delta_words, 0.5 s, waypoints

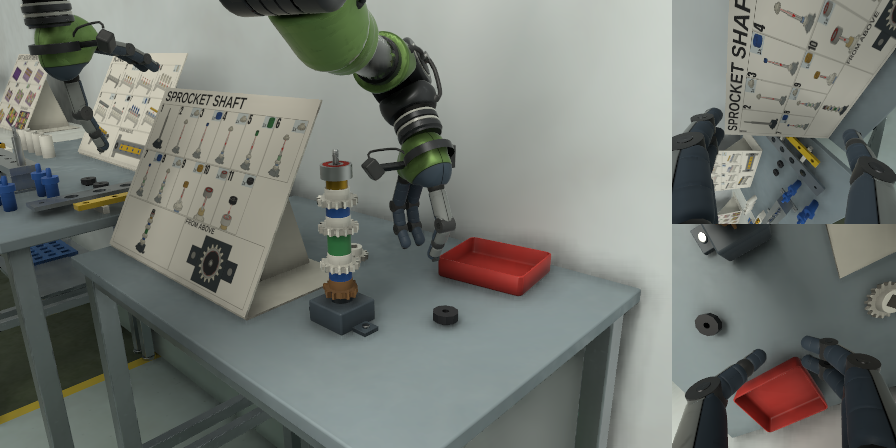R 109 283 753, 0 100 2, -40 -2 92, 38, tips 0 -28 146, 12 27 147, -12 27 146. L -322 87 880, 34 72 60, -35 69 -63, 126, tips 0 75 145, 12 -74 147, -12 -74 147. Base. Camera 350, -1 32 95, 100 4 0

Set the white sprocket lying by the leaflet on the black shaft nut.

R left 12 up 3 away 38 cw 40 close 1t500500500i500500500m500501500 L right 0 B500500500
